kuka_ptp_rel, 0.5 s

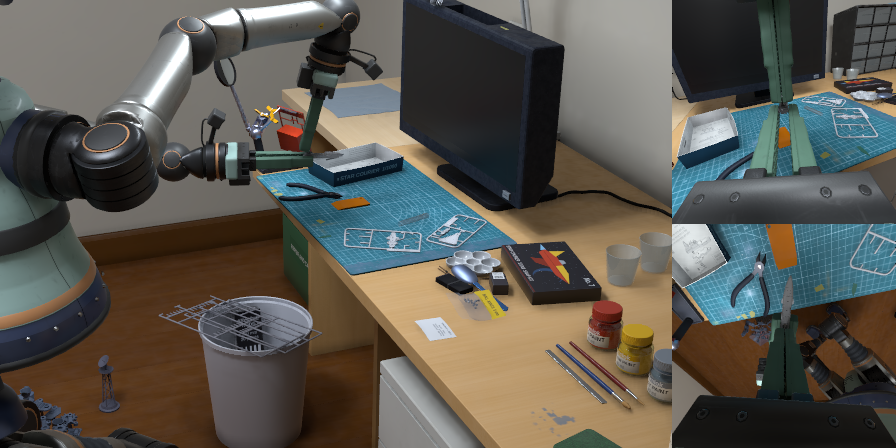R joints 109 -14 111 51 -107 -102 -151, 549 -271 125, -11 22 -97, -88 -47 0, 0. L joints 75 -6 -100 61 109 17 152, 549 -272 95, 47 -88 0, -88 -47 0, 11. Torso joints 142. Camera -1091 -1053 780, 84 37 -41, 41 -91 0

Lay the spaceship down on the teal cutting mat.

R: PTP_REL {A1 0.16, A2 0.10, A3 -0.10, A4 -0.29, A5 -0.02, A6 -0.28, A7 0.18}
L: PTP_REL {A1 -0.18, A2 -0.03, A3 0.10, A4 -0.14, A5 -0.66, A6 0.08, A7 0.50}
L: GRIP(22.0)
